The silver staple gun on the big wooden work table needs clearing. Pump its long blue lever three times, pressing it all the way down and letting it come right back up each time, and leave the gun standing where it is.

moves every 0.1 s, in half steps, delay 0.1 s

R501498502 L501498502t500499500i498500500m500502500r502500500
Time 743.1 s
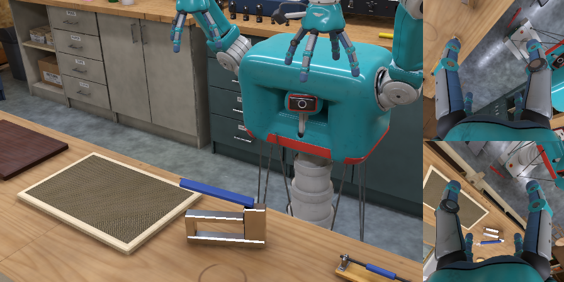C527 R484588558500600500579500439126t500427623i572500623m500572623r428500623e475558626 L550585490500600500420500560126t500573623i573500623m500427623r427500623e609556524

Lt500495500i494500501m500506501r506500501
Lt500478505i478500505m500522505r522500505
Lt500465506i478500505m500522505r522500505
Lt500465503i478500503m500522503r522500503
L501496502t500466498i479500501m500521501r521500501
Lt500469495i481500500m500519500r519500500
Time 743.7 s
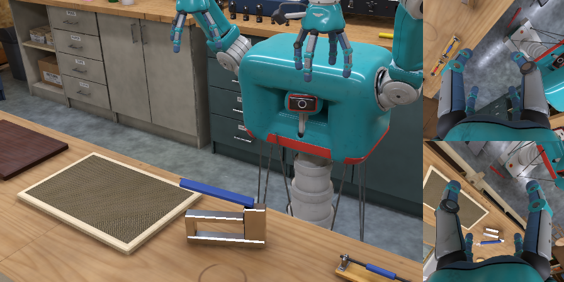C527 R484588558500600500579500439126t500427623i572500623m500572623r428500623e475558626 L550585490500600500420500560079t500541629i551500628m500449628r449500628e609556524

Lt500475495i483500500m500517500r517500500
Li485500499m500515499r515500499
Li485500498m500515498r515500498
Li485500498m500515498r515500498
Li486500498m500514498r514500498
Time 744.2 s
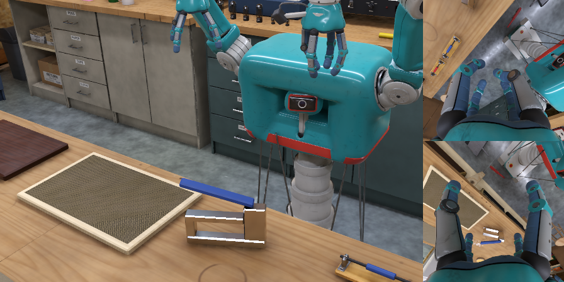C527 R484588558500600500579500439126t500427623i572500623m500572623r428500623e475558626 L550585490500600500420500560021t500507623i526500627m500474627r474500627e609556524

Li486500497m500514497r514500497
Li489500497m500511497r511500497
hold
hold
L502494503i497500499m500502499r503500499
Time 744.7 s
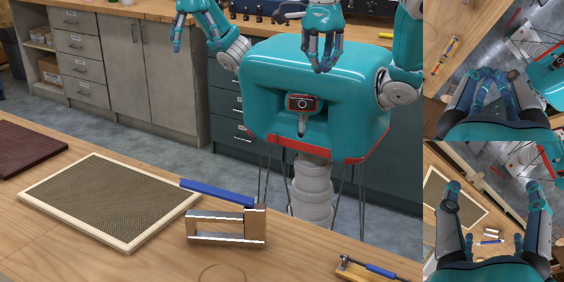C527 R484588558500600500579500439126t500427623i572500623m500572623r428500623e475558626 L550585490500600500420500560002t500507623i509500624m500491624r491500624e609556524

hold
hold
hold
L490502497500494503500
L475508494500486507500e494512482
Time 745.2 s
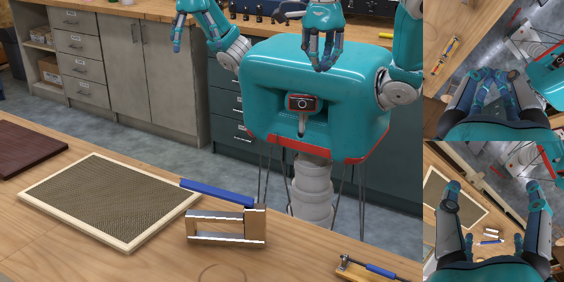C527 R484588558500600500579500439126t500427623i572500623m500572623r428500623e475558626 L550584490500600500420500560002t500507623i509500624m500492624r491500624e609556525

L460516487500476513500e493520470
L451520484500470517500e492522469
L446520485502468519500e486520475
L446520485500468517500e484516482
L446522485500468517500e484516482
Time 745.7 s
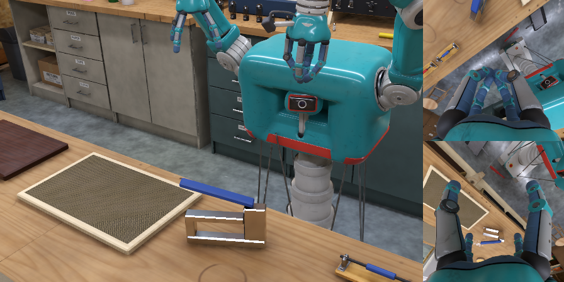C527 R484588558500600500579500439126t500427623i572500623m500572623r428500623e475558626 L537590486487599499408488538002t500507623i509500624m500492624r491500624e605562518

L445524484499468518500e485514484
L446524485499468518500
L446524485502470519500
L448524484502470519500
L448526484500468517500
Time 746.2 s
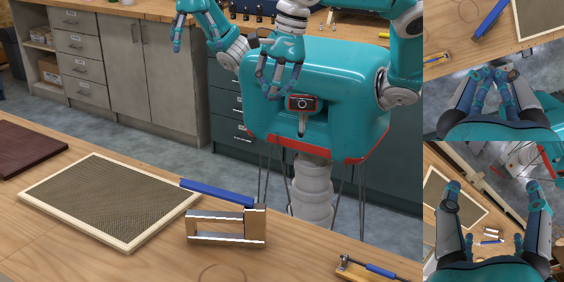C527 R484588558500600500579500439126t500427623i572500623m500572623r428500623e475558626 L521597482471596493404472510002t500507623i509500624m500492624r491500624e600565515

L449526486499468518500
L449528486499468518500
L451530484500468517500
L451532484500468517500
L452534486500468517500
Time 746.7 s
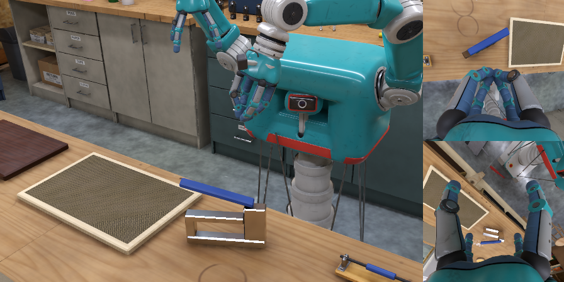C527 R484588558500600500579500439126t500427623i572500623m500572623r428500623e475558626 L508605477461590484411458484002t500507623i509500624m500492624r491500624e595567515

L455536486500468517500e479514498
L458540487499470518500
L462542489499470518500
L474536492501474514500e486510498
L485524494500482510500e494510495
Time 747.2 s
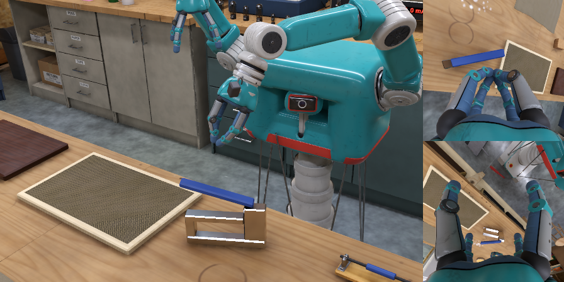C527 R484588558500600500579500439126t500427623i572500623m500572623r428500623e475558626 L495617473453583470429444458002t500507623i509500624m500492624r491500624e588570515

L495512496499490506500
L498502501
hold
hold
L487506490
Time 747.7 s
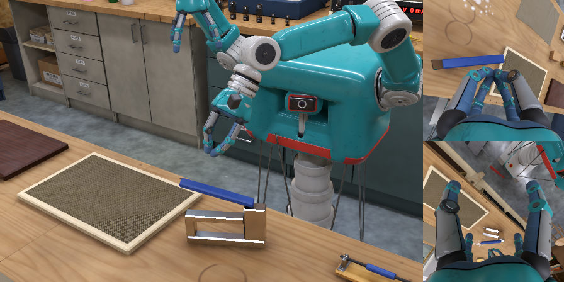C527 R484588558500600500579500439126t500427623i572500623m500572623r428500623e475558626 L493620472452581467434441453002t500507623i509500624m500492624r491500624e587571515

L470516480
L461534474
L462546476
L475552486
L488552497
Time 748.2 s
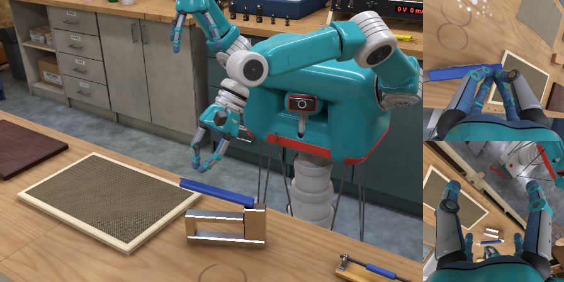C527 R484588558500600500579500439126t500427623i572500623m500572623r428500623e475558626 L485629466452581467434442453002t500507623i509500624m500492624r491500624e578582512

L494556502
L497564502
L498570501m500501500r504500498
L502566499r505500497
L503554500i496500498m500499501
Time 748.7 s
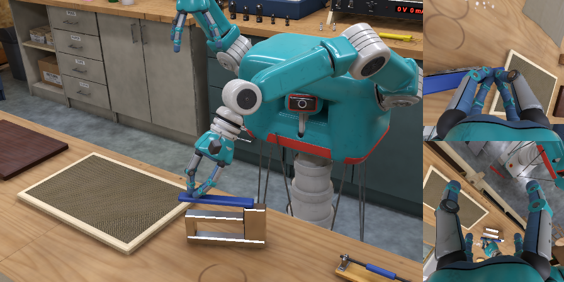C527 R484588558500600500579500439126t500427623i572500623m500572623r428500623e475558626 L483643467450580466435440454000t500507623i508500624m500495622r491500624e576585510

L503544500i495500498m500497503r503500499e496520488
L503538500i494500497m500495503r502500499
Li493500497m500493504
Li491500497m500491505
hold
L503534500
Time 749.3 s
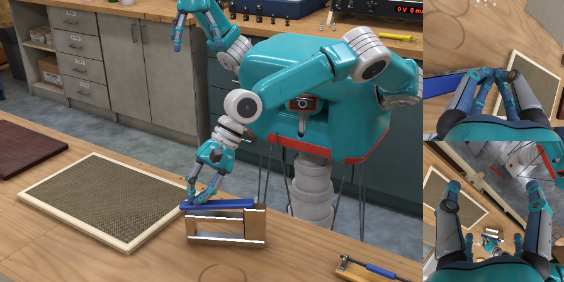C527 R485588559500600500579500439126t500427623i572500623m500572623r428500623e475558626 L483645467450579465435439455000t500508623i508500624m500496623r490500624e576586509

L503518500
L503496500
L504464499
L507446500
L510446500i498500498m500498499r505500498
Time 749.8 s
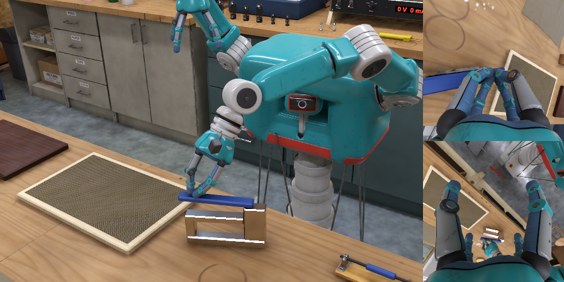C527 R484588558500600500579500439126t500427623i572500623m500572623r428500623e475558626 L484637466451580466434440454000t500508623i508500625m500495624r490500624e577584510

L510450500r507500498
L506462501m500498499r509500497
L501476502i498500499m500500499r506500498
L500506503m500501500r502500499
L497536502r501500499
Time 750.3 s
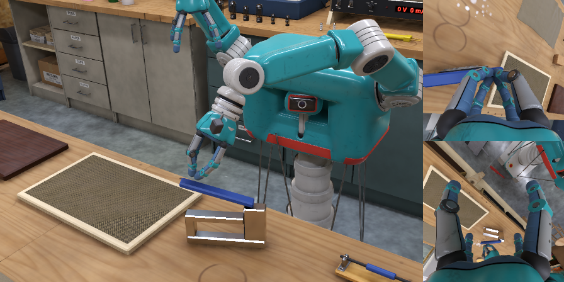C527 R484588558500600500579500439126t500427623i572500623m500572623r428500623e475558626 L484630466452581467434441454003t500508623i509500624m500491623r493500624e578583511

L494558502r501500499
L494566502m500502500
L496570501r502500498
L500566500r504500498
L502556499i497500499r504500498
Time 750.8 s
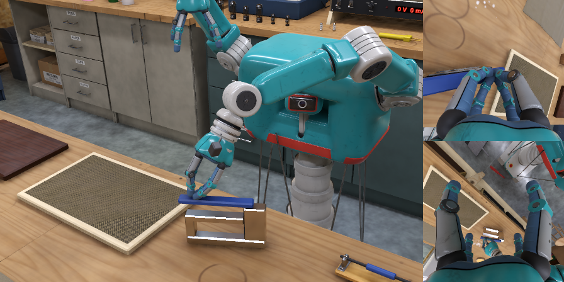C527 R484588558500600500579500439126t500427623i572500623m500572623r428500623e475558626 L483643467450580466434440454000t500508623i509500624m500495622r491500624e577586509

R499498498 L502546499i495500498m500497501r503500499
L501538502i494500498m500495502
L501534502i493500498m500492503
L501516502i491500497m500490504r503500499
L503494500i490500497m500488505
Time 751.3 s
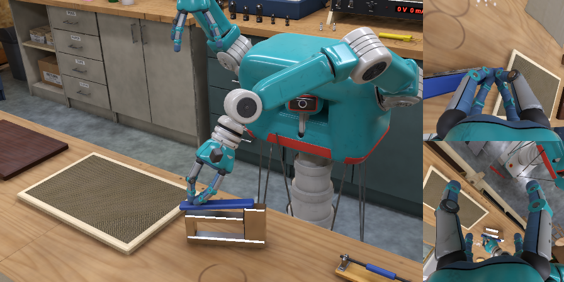C527 R484588558500600500579500439126t500427623i572500623m500572623r428500623e475558626 L483645467450580466435440454000t500508623i508500624m500495622r491500624e576586509

L503466500i490500496m500487506
L506448501
L508446501i499500499m500499501r505500498
L510450500r506500497
L506462501m500501499
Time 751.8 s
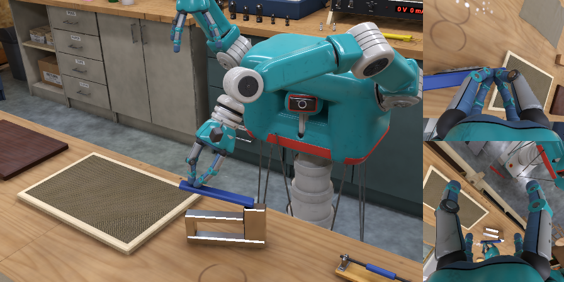C527 R484588558500600500579501439126t500427623i572500623m500572623r428500623e475558626 L484633466451581467434441454002t500508624i508500625m500493624r492500624e578584510

L501476502r503500499
L500508503r501500499
L497538502e494506499
L494558502e490512497
L494564502m500501500e488518494
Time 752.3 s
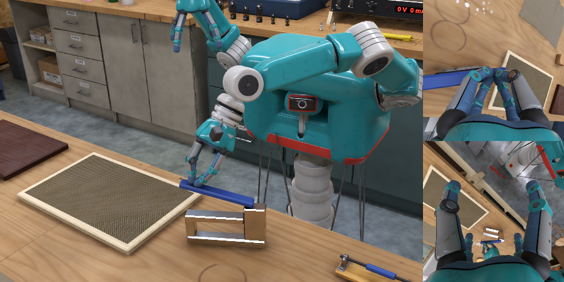C527 R484588558500600500580500439126t500427623i572500623m500572623r428500623e475558626 L484636467451581467434441454001t500508624i508500624m500493623r492500623e578584510

L496570501r503500500e490522493
L500566500i498500498r504500499e490520493
L501556502i497500497r503500499
L501546502i496500497m500497503
L503536500i494500498m500495504r502500499
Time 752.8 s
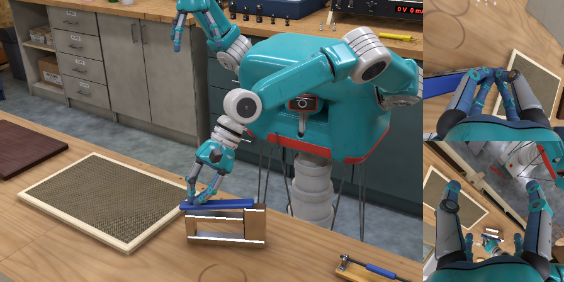C527 R485588559500600500579500439126t500427623i572500623m500572623r428500623e475558626 L483645467450579466435439454000t500508624i509500623m500496622r491500624e576586509

L503534500i492500498m500492505
L502516499i490500498m500489505
L503494500m500486505
L503462500i489500497m500485505
L507442500i499500498m500498500
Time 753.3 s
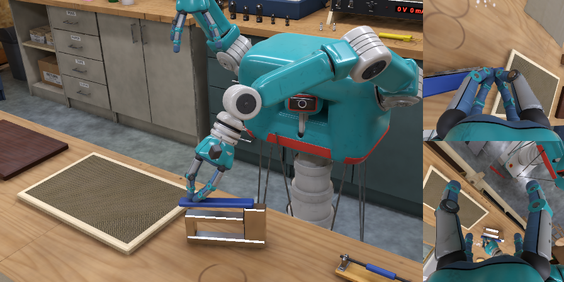C527 R484588558500600500579500439126t500427623i572500623m500572623r428500623e475558626 L483640467451580466434440454001t500508624i507500625m500494623r491500624e577585510

L510434500i499500498r505500497
L510430500r507500496
L504434499
L503440500r503500499
L502464503r501500500
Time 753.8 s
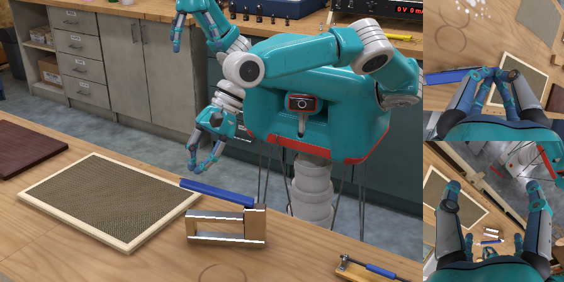C527 R484588558500600500579500439126t500427623i572500623m500572623r428500623e475558626 L485623466452581467434441453003t500508624i508500624m500492624r492500623e578582511

L501486502
hold
hold
L505476506t500503499i503500499m500497499r497500499
L513454510t500512499i511500499m500488499r489500499
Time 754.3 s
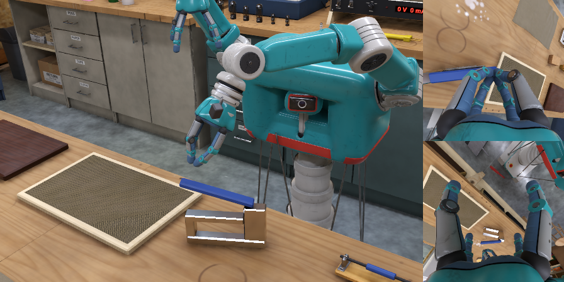C527 R484588558500600500579500439126t500427623i572500623m500572623r428500623e475558626 L485620466452581467434441454004t500508623i509500624m500491623r491500624e578581512

L527432520t500520500i519500500m500481500r481500500
L539422528t500525500i526500500m500474500r474500500
L549422536t500527500i529500500m500472500r471500500
L553430538t500527500i529500500m500471500r471500500e556448521
L547446532t500527500i529500500m500470500r471500500e549458518
